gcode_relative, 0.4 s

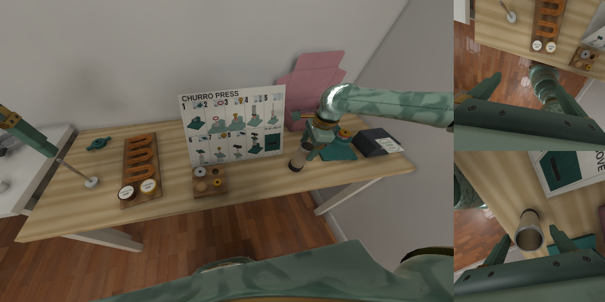R 444 -378 927, -1 0 -100, 96 -26 -1, 80. L 362 329 1158, 0 0 -100, 7 -100 0, 110. Base. Camera 140 -14 1368, 61 -11 -78, -18 -98 0

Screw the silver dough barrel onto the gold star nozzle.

T1 G91 G1 X0.0 Y0.5 Z-9.1 A-0.1 B-0.4 C0.0 S43.0
